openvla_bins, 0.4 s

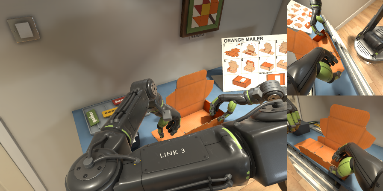R 313 88 802, -42 83 36, -65 -55 52, 21, tips 15 29 125, 21 65 125, 4 65 126, -13 66 122, -28 68 109. L 86 139 684, -7 85 52, -88 20 -43, 26, tips 15 -26 124, 21 -67 125, 4 -67 125, -12 -68 122, -27 -70 109. Base. Camera 620, -4 -81 -58

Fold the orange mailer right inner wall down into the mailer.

123 142 136 128 128 128 55 128 128 128 128 128 128 128 128 128 128 128 128 128 128 128 128 128 128 128 128 128 68 128 128 128 128 128 128 128 128 128 128 128 128 128 128 128 128 128 128
